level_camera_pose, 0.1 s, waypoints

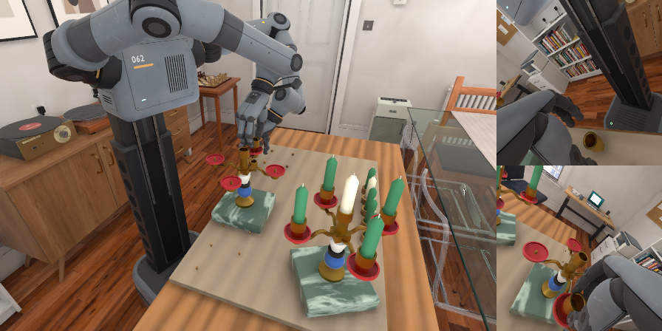R 12 350 704, -1 100 0, -62 0 -79, 22, tips 15 27 124, 25 67 125, 6 63 123, -13 41 58. L 20 476 853, 1 100 -1, 95 -1 31, 61, tips 17 -8 124, 27 -86 124, 6 -86 124, -13 -40 66. Base. Camera 567, -1 53 85, 100 1 0
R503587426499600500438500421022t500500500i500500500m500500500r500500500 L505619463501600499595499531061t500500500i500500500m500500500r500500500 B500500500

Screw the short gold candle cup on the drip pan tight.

R503588425499600500400499493006t505509498i500496499r500502498 Li500499500m500501500r500499499 B500500499
